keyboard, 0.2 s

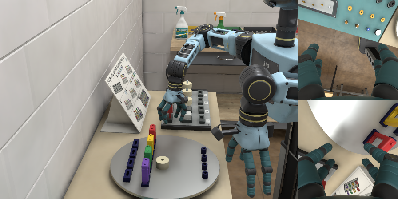R 82 718 1375, -11 99 -6, -86 -12 -49, 61, tips 19 -39 131, 19 38 131, -19 39 131, -19 -38 131. L 218 505 691, 0 100 0, -16 0 99, 112, tips 19 66 131, 19 -66 131, -19 -66 131, -19 66 131. Base. Camera 843, -1 42 91, 100 2 0

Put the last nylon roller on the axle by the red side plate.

R> a3 f11 s55 q14
